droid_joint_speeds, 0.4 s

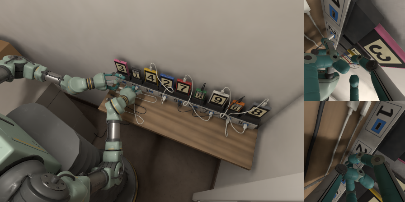R joints 14 0 -34 94 5 -63 46, 566 4 834, 79 21 -57, 57 9 82, 18, tips 0 28 101, 6 -9 134, -8 -9 134. L joints 46 41 -89 105 -36 -38 7, 547 62 919, 79 -58 -20, 61 74 27, 10, tips 0 0 146, 16 -10 108, -17 -10 109. Torso joints 449. Base. Camera 198 -426 1705, 36 31 -88, 58 -81 -5

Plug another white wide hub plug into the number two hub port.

[-0.11, 0.02, 0.00, 0.13, -0.04, -0.03, 0.00, 1.00, 0.000, -0.003, -0.005, 0.000, 0.000, 0.000, -0.005, -0.003, -0.002, 0.00, 0.01, 0.00, 0.02, 0.01, -0.02, -0.01, 0.93, 0.000, 0.000, 0.000, 0.000, 0.000, 0.000, 0.000, 0.000, 0.000, 0.000, 0.001, 0.000, 0.002]
